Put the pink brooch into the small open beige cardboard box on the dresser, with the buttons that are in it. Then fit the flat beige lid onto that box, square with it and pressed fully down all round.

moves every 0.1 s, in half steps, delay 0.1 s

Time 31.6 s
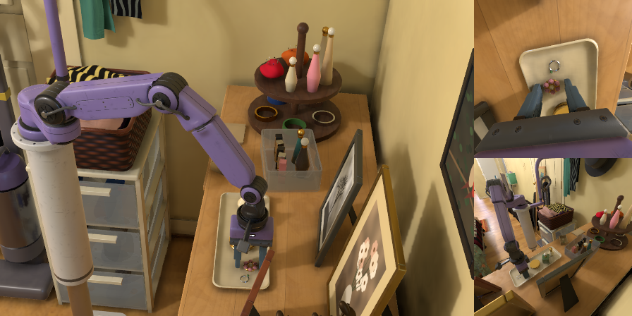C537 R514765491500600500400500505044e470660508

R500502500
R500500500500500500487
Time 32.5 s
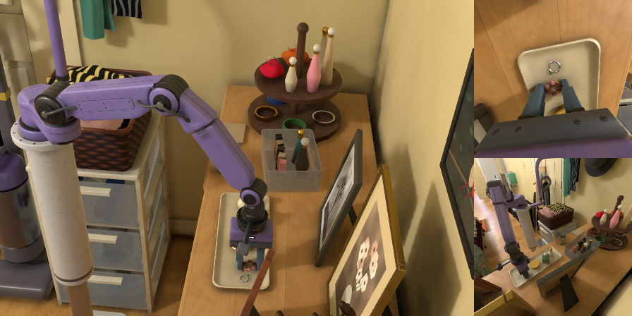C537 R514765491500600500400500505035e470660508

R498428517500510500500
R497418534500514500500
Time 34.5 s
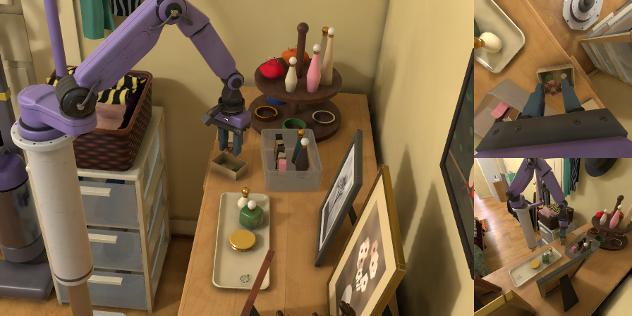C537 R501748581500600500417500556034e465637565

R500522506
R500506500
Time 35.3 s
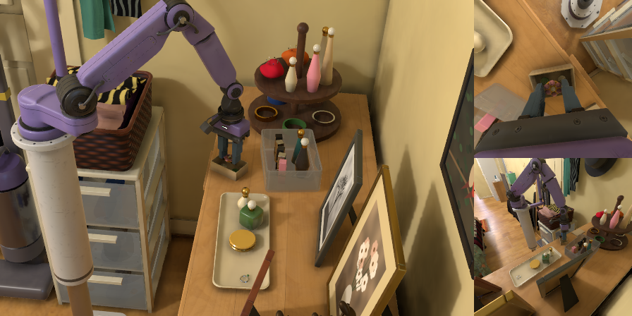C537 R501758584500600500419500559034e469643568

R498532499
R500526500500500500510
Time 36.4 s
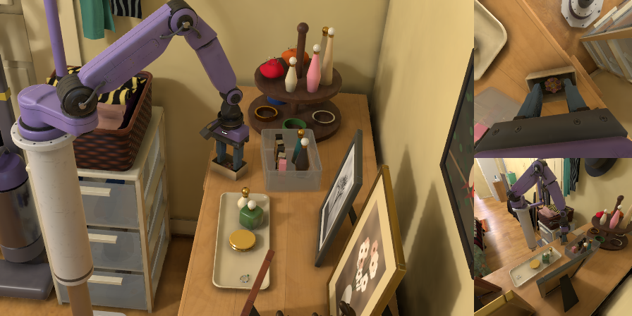C537 R501760584500600500419500559044e470645569

R501466541500482500500
R503486564500478500500
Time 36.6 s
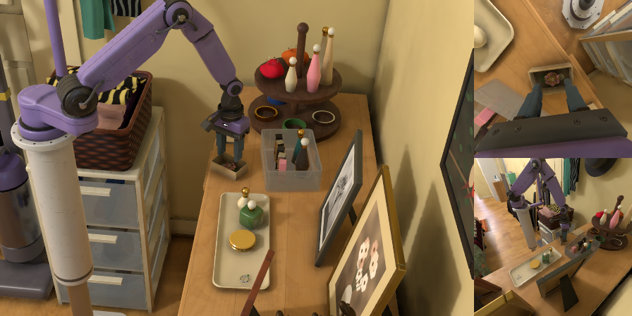C537 R501754585500600500416500554044e468641569

R506496582500476500500
R507500593500474500500
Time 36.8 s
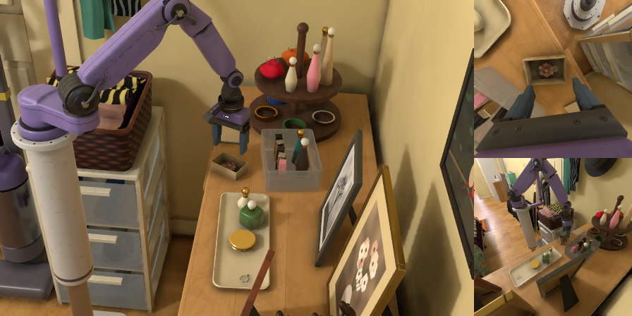C537 R501752592500600500412500547081e467641573

R505500597500474500500
R507500596500474500500
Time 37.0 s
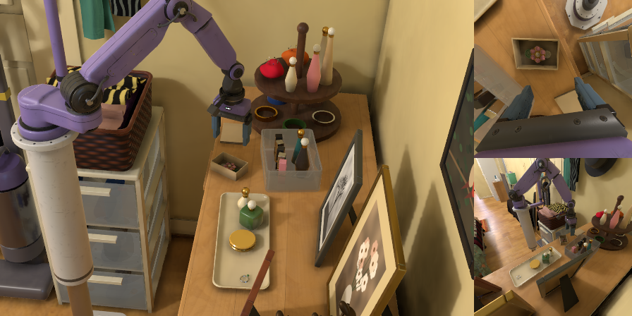C537 R502752603500600500407500538081e467642580

R506502590502474501500
R503504582502476501500
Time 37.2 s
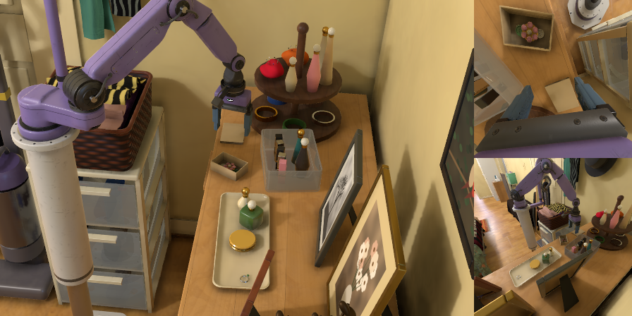C537 R503752614500600499404500528081e467645587

R503518561501480498500
R503532537501484498500
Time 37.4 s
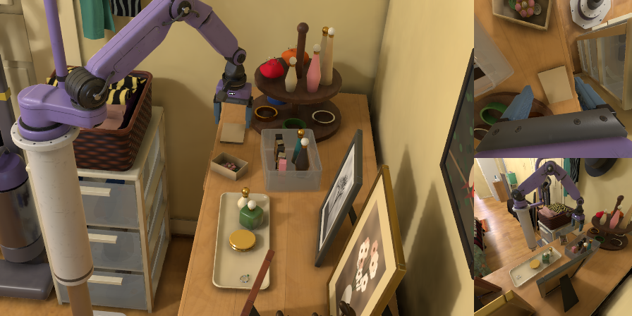C537 R503753623499600500402499519081e467648592

R501538517500490500500
R500534506500494500500
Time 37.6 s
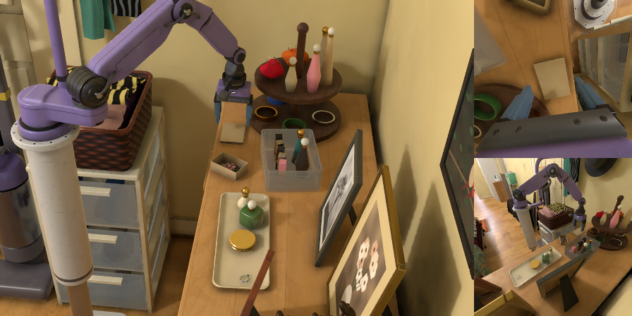C537 R503755627500600500401500514081e468651596

R500520500
hold
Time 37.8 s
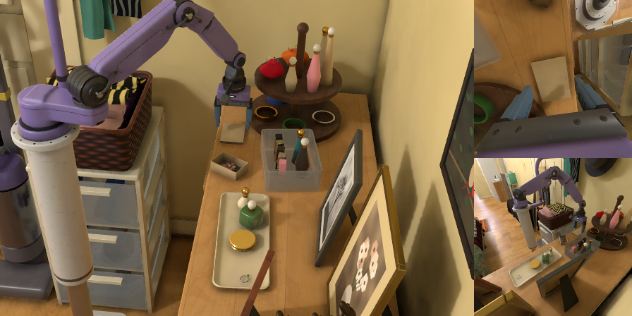C537 R503760628500600500400500510081e468654597

R500500500
hold
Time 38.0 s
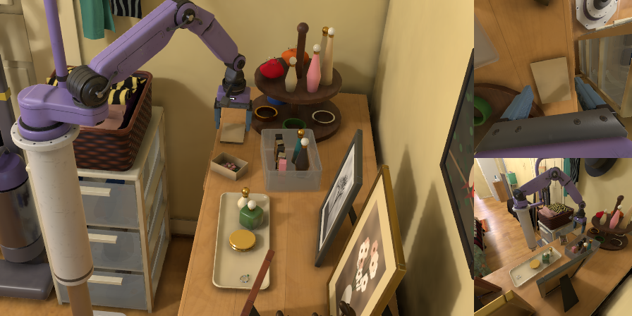C537 R503761628500600500400500510081e469655597

R501502498
R501514498e500514497
R500524500
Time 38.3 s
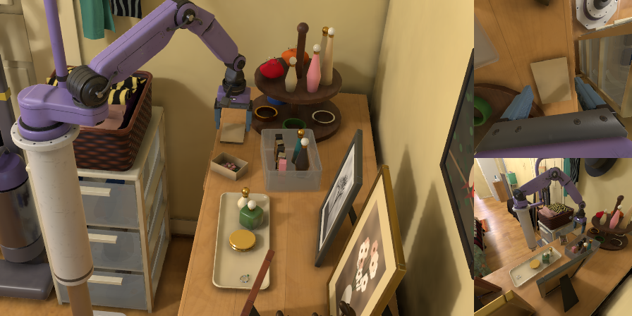C537 R503761628500600500400500510081e469655597

R500526500
R500522500
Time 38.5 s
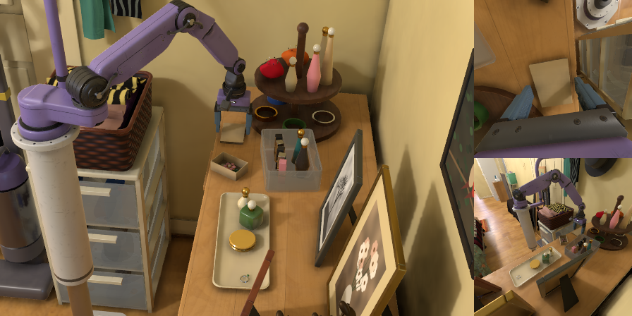C537 R503764628500600500400500510081e469657597

R500514500
hold
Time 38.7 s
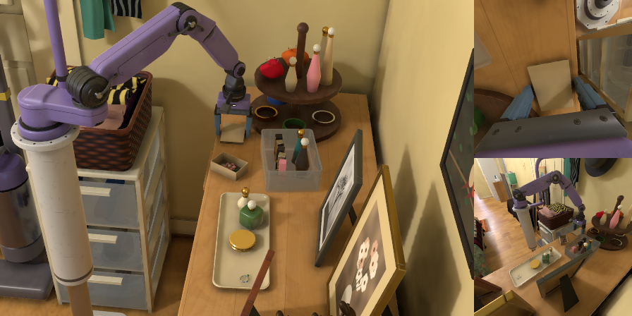C537 R503767628500600500400500510081e470659598

hold
R500500500500500500484
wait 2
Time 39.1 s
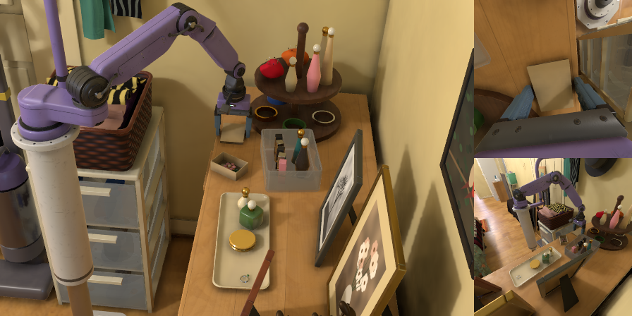C537 R503767628500600500400500510081e470660598

hold
hold
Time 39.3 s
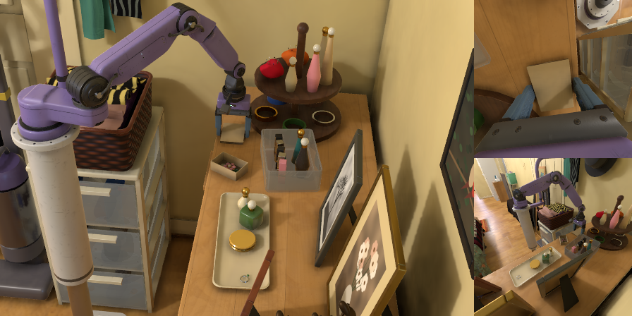C537 R503767628500600500400500510069e470660598

hold
hold
R500500500500500500495
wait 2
R500486500500496500500
R500470497500490500500
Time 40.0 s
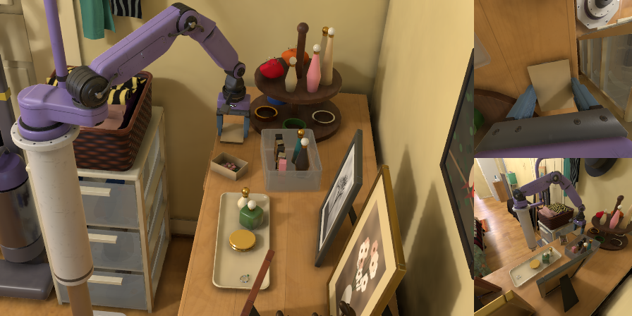C537 R503767628500600500400500510069e470660598

R498462487500480500500
R494460476500472500500
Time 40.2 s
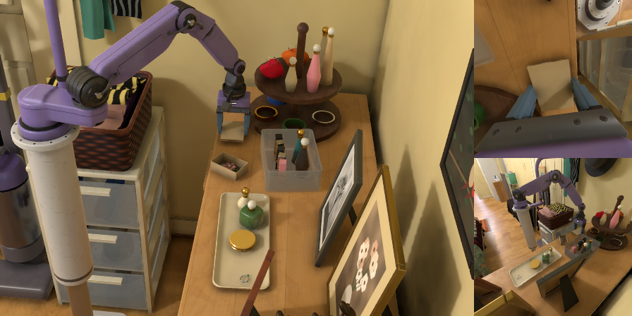C537 R503764628500600500400500506068e469657597

R493462465500468500500
R493468457499466502500
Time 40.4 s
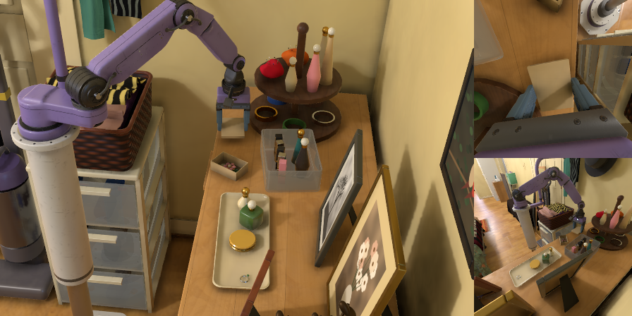C537 R503759625500600500400500495068e468653594

R491476450499464502500
R488482444500464500500
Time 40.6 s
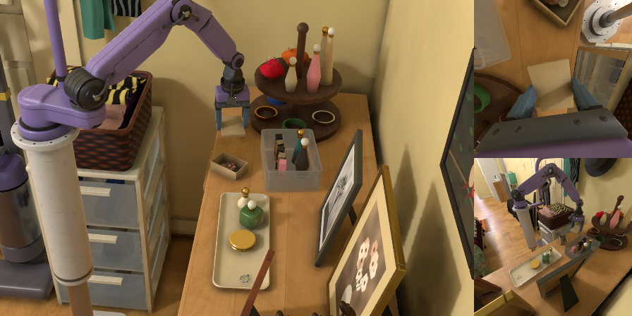C537 R502755620500600500402500482068e467649591

R489484440500464500500
R490486438500464500500
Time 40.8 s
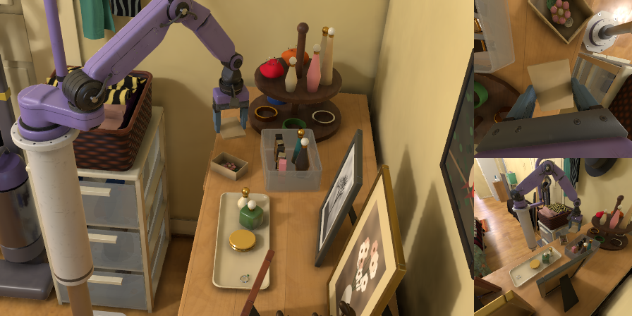C537 R501753614500600500405500468068e466646586

R489486440500464500500
R487488439500464500500
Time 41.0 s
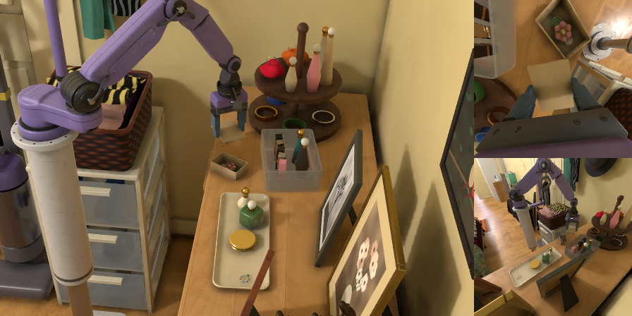C537 R500752607500600500411500455068e465643582

R489492440500464500500
R489498443499466502500
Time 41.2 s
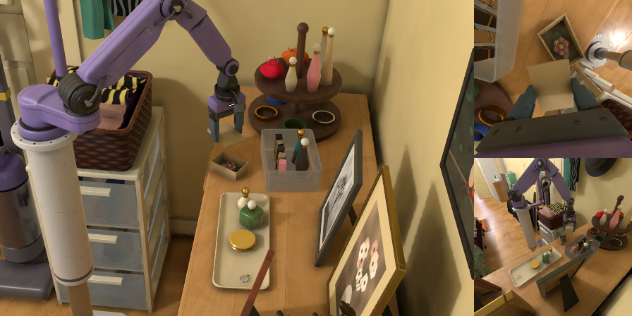C537 R498750600500600500418501443068e464640577

R489506451499466502500
R493514459500468500500
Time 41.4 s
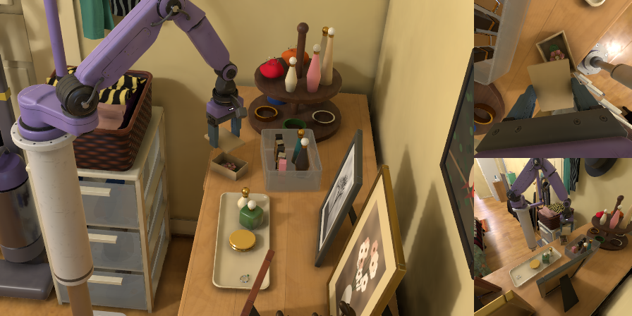C537 R497750594500600500426500433068e463638573

R495520472500476500500
R496522486500484500500
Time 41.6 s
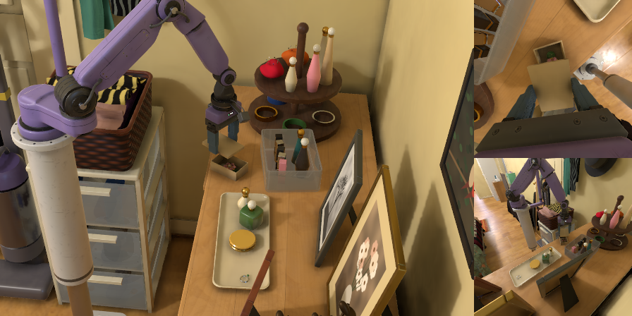C537 R496752589500600500435500424068e463639570

R498516496500492500500
hold
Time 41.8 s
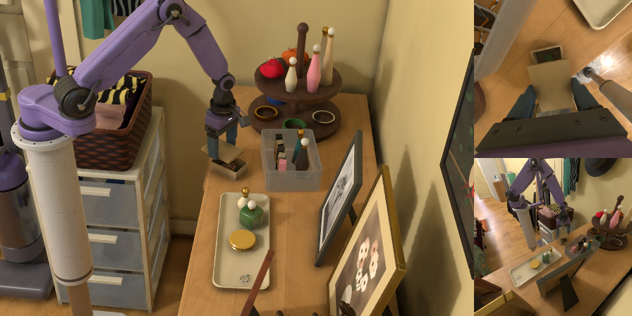C537 R496754587500600500440500420068e464640570

hold
hold
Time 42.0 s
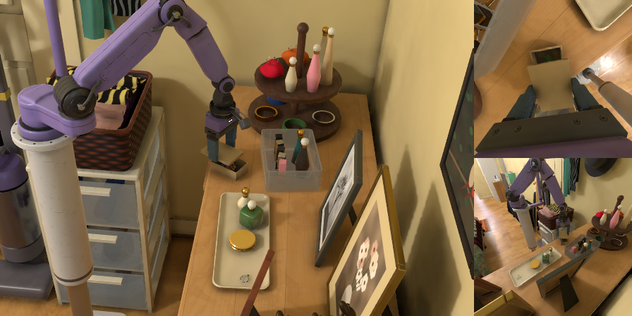C537 R496755587500600500441500419068e465640570

hold
R514504491
R526508483
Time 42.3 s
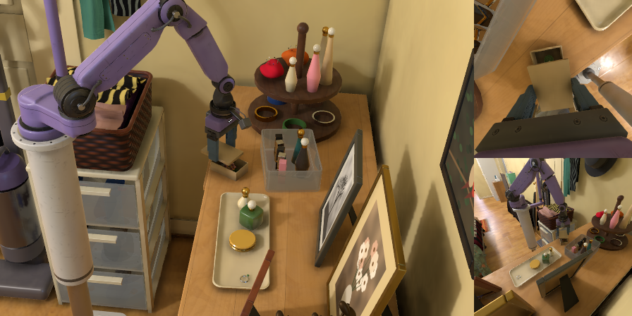C537 R496755587500600500441500419068e465640570

R526514483
R520518486
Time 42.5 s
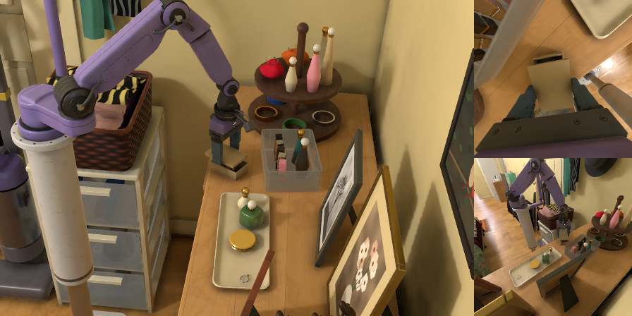C537 R499756585500600500441500419068e466642568

R511516491
R503516497
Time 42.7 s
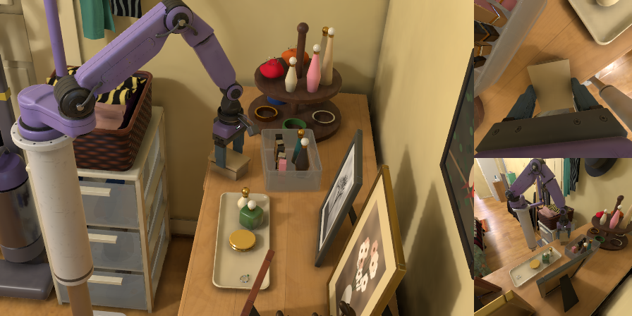C537 R501758584500600500441500419068e468644568

R500514500e500514500
R500510500
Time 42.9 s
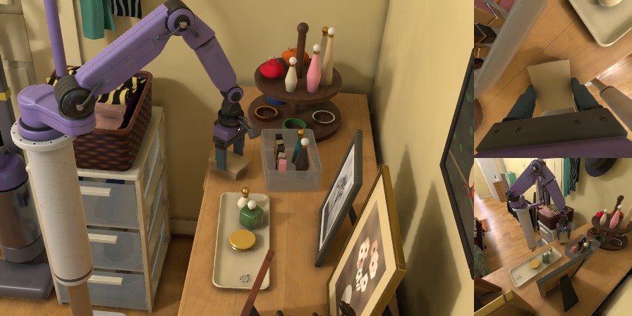C537 R501760584500600500441500419068e469645568

R500506500
hold
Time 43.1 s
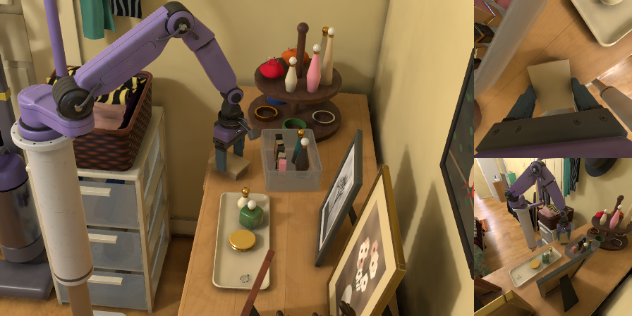C537 R501761584500600500441500419068e469646567

hold
R500502500500500500510
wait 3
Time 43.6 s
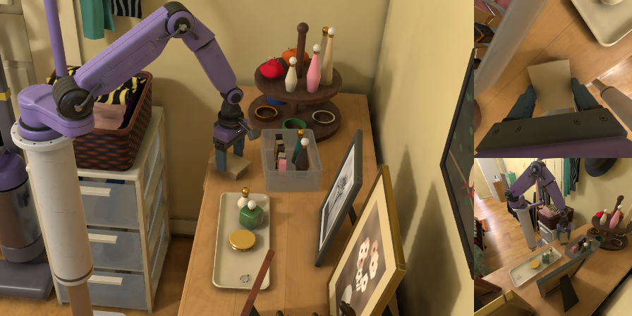C537 R501761584500600500441500419068e469647568

hold
hold
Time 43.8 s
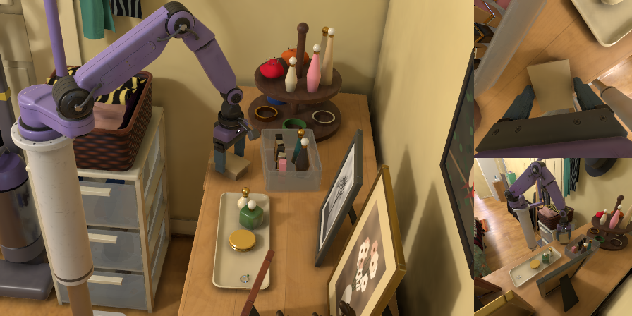C537 R501761584500600500441500419078e469647568

R500492500
R500480500
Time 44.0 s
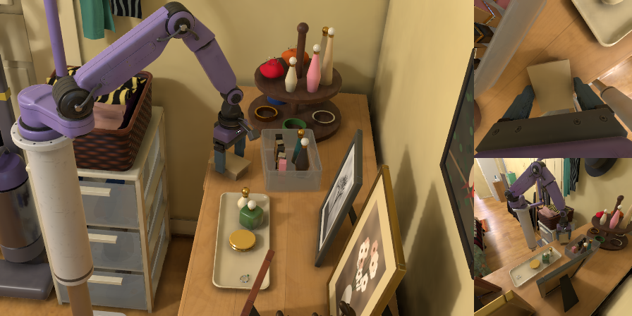C537 R501761584500600500441500419078e469647568

R500476500
R500486500
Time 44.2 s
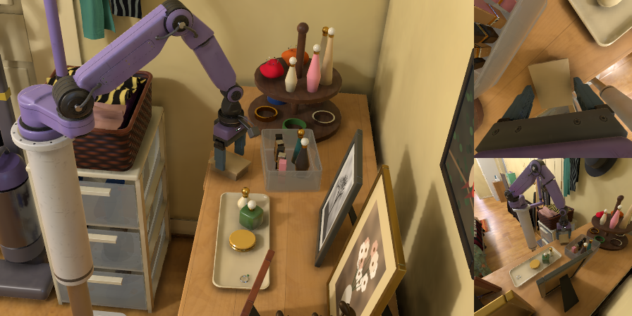C537 R501758584500600500441500419078e468645567

R500494500
hold
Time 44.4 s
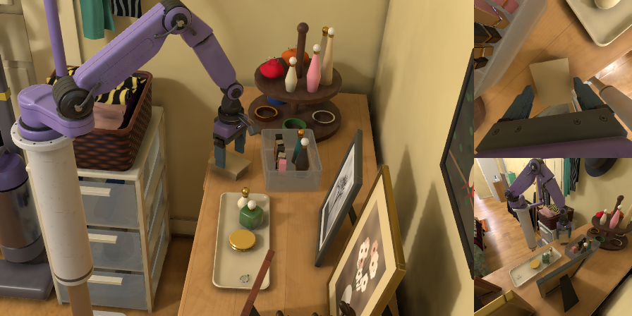C537 R501757584500600500441500419078e468644567

hold
R500500500500500500465
hold
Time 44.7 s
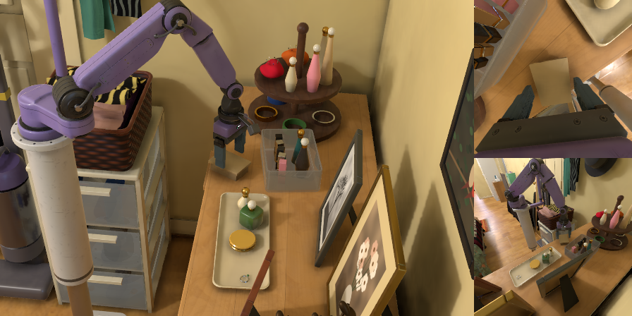C537 R501757584500600500441500419078e467644567

hold
hold
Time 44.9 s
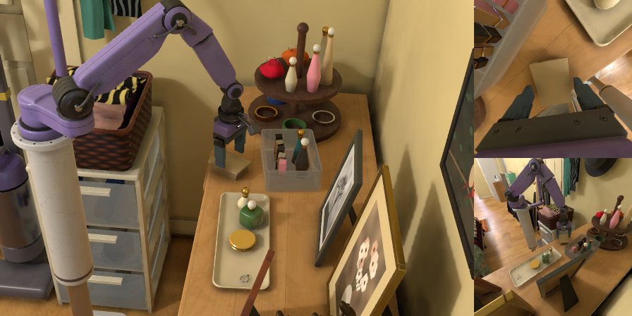C537 R501757584500600500441500419064e467644567

hold
hold
